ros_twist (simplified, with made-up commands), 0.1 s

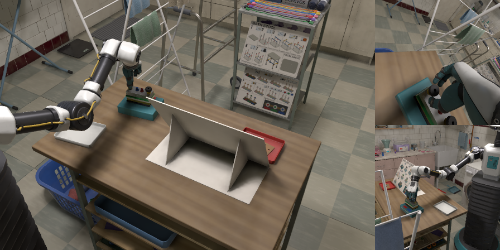R 639 -423 132, -1 -1 -100, 97 26 -1, 32, tips 15 23 125, 23 70 125, 6 70 125, -10 40 65, -22 39 57. Base. Camera -612 -786 993, 76 7 -65, 9 -100 -1

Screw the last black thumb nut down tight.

twist: {linear: {x: 0.000, y: 0.004, z: -0.001}, angular: {x: 0.02, y: 0.01, z: 0.64}}
gripper: {position: 0.022}
thumb: {thumb_x: -0.001, thumb_y: 0.031, thumb_z: 0.000}
index: {index_x: 0.000, index_y: -0.020, index_z: 0.000}
middle: {middle_x: 0.000, middle_y: -0.025, middle_z: 0.000}
ring: {ring_x: 0.000, ring_y: 0.000, ring_z: 0.000}
little: {little_x: 0.005, little_y: 0.000, little_z: 0.011}
cmd_vel: {linear: {x: 0.000, y: 0.000}, angular: {z: 0.00}}
